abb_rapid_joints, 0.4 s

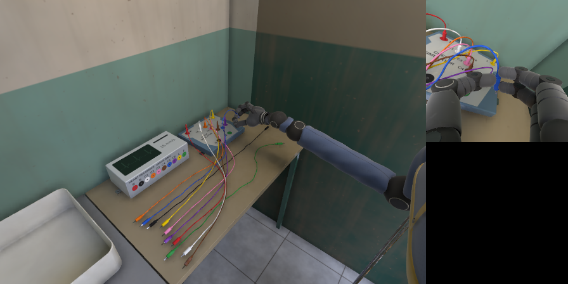R joints 0 13 10 102 -3 -31 76, 861 -493 137, 94 -20 -29, -4 -89 46, 3, tips 0 -13 158, 15 11 159, -15 14 160. Torso joints 931. Base. Camera 309 452 778, 48 -64 -60, -81 -59 -2
MoveAbsJ [-0.2,13.3,10.3,102.0,-2.8,-30.9,75.5], vmax, fine, tool0;
g_MoveTo 2.8;
Set_thumb [0.0,-12.8,158.0];
Set_index [15.2,11.2,159.4];
Set_middle [-15.2,13.8,160.4];
Set_torso [931.0];
Set_base [0.0,0.0,0.0];

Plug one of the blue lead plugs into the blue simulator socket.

MoveAbsJ [3.1,9.1,16.6,90.7,-14.6,-12.8,96.8], vmax, fine, tool0;
g_MoveTo 0.0;
Set_thumb [0.0,-2.9,151.8];
Set_index [15.2,5.1,155.8];
Set_middle [-15.2,4.5,155.9];
Set_base [-0.1,0.2,0.0];
